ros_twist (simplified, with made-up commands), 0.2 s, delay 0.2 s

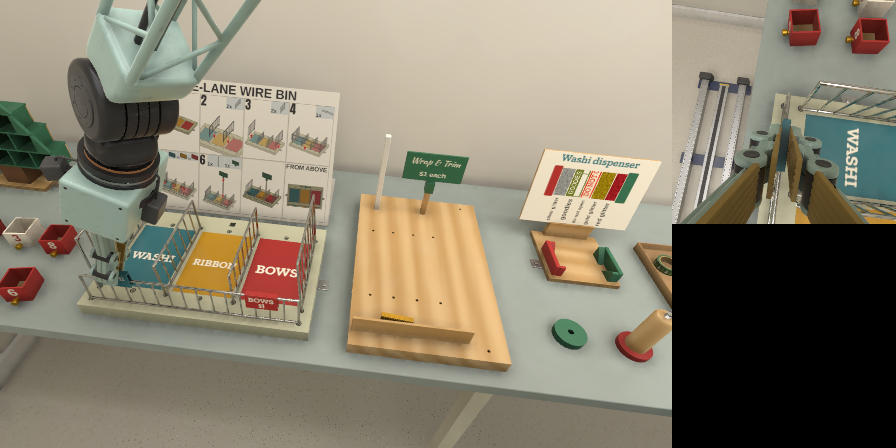R 917 470 88, 26 28 -93, 74 -67 0, 8. Camera 373 439 603, 57 -46 -68, -59 -80 6

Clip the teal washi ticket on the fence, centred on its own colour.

twist: {linear: {x: -0.003, y: -0.001, z: -0.029}, angular: {x: 0.00, y: 0.00, z: 0.00}}
gripper: {position: 0.000}
